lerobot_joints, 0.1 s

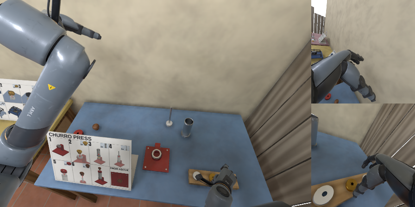R joints -45 10 -15 103 -61 -48 109, 283 -353 905, 21 -13 -97, 45 -87 22, 46, tips 17 1 125, 27 85 120, 6 44 75, -13 40 67. L joints 44 31 -23 129 1 -100 110, 598 131 1500, 74 -45 -50, -58 -80 -13, 96, tips 17 13 122, 29 -106 124, 6 -107 125, -18 -107 121. Torso joints 904. Base. Camera 128 -14 1658, 67 -11 -74, -17 -99 0
{"right_j1.pos": -44.7, "right_j2.pos": 9.6, "right_j3.pos": -15.4, "right_j4.pos": 102.9, "right_j5.pos": -61.4, "right_j6.pos": -48.3, "right_j7.pos": 109.3, "right_grip.pos": 48, "right_thumb_x.pos": 16.9, "right_thumb_y.pos": 1.3, "right_thumb_z.pos": 125.4, "right_index_x.pos": 27.1, "right_index_y.pos": 84.6, "right_index_z.pos": 119.7, "right_middle_x.pos": 5.6, "right_middle_y.pos": 44.0, "right_middle_z.pos": 75.3, "right_ring_x.pos": -13.1, "right_ring_y.pos": 39.9, "right_ring_z.pos": 66.6, "left_j1.pos": 43.9, "left_j2.pos": 31.3, "left_j3.pos": -23.3, "left_j4.pos": 128.5, "left_j5.pos": 0.6, "left_j6.pos": -99.9, "left_j7.pos": 110.5, "left_grip.pos": 100, "left_thumb_x.pos": 16.8, "left_thumb_y.pos": 12.7, "left_thumb_z.pos": 121.9, "left_index_x.pos": 29.1, "left_index_y.pos": -105.9, "left_index_z.pos": 123.5, "left_middle_x.pos": 5.6, "left_middle_y.pos": -106.9, "left_middle_z.pos": 124.6, "left_ring_x.pos": -18.0, "left_ring_y.pos": -107.0, "left_ring_z.pos": 121.0, "t1.pos": 903.7, "forward.pos": 0.0, "left.pos": 0.0, "turn_left.pos": 0.0}

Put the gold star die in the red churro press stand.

{"right_j1.pos": -36.8, "right_j2.pos": 13.1, "right_j3.pos": -17.2, "right_j4.pos": 101.0, "right_j5.pos": -43.0, "right_j6.pos": -59.9, "right_j7.pos": 100.9, "right_grip.pos": 45, "right_thumb_x.pos": 16.9, "right_thumb_y.pos": 2.7, "right_thumb_z.pos": 123.3, "right_index_x.pos": 27.1, "right_index_y.pos": 80.6, "right_index_z.pos": 112.7, "right_middle_x.pos": 5.6, "right_middle_y.pos": 43.9, "right_middle_z.pos": 75.2, "right_ring_x.pos": -12.9, "right_ring_y.pos": 39.9, "right_ring_z.pos": 66.5, "left_j1.pos": 43.8, "left_j2.pos": 31.3, "left_j3.pos": -23.2, "left_j4.pos": 128.7, "left_j5.pos": 0.6, "left_j6.pos": -99.9, "left_j7.pos": 110.4, "left_grip.pos": 100, "left_thumb_x.pos": 16.8, "left_thumb_y.pos": 12.7, "left_thumb_z.pos": 121.9, "left_index_x.pos": 29.1, "left_index_y.pos": -105.9, "left_index_z.pos": 123.5, "left_middle_x.pos": 5.6, "left_middle_y.pos": -106.9, "left_middle_z.pos": 124.6, "left_ring_x.pos": -18.0, "left_ring_y.pos": -107.0, "left_ring_z.pos": 121.0, "t1.pos": 903.8, "forward.pos": 0.0, "left.pos": 0.0, "turn_left.pos": 0.0}
